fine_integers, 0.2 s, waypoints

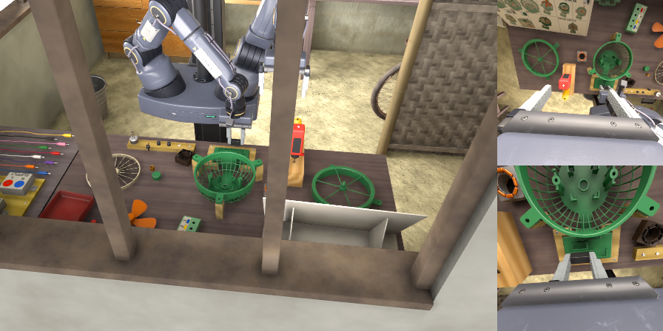R 295 172 110, 0 0 -100, 0 -100 0, 35. L 407 324 401, 0 0 -100, 0 -100 0, 110. Base. Camera 1465 325 1085, -73 -7 -68, -10 99 1
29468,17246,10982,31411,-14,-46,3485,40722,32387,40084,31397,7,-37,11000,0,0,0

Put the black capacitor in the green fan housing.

29648,17320,10018,31424,-13,-18,2693,40711,32369,40094,31409,0,-11,11000,0,0,0
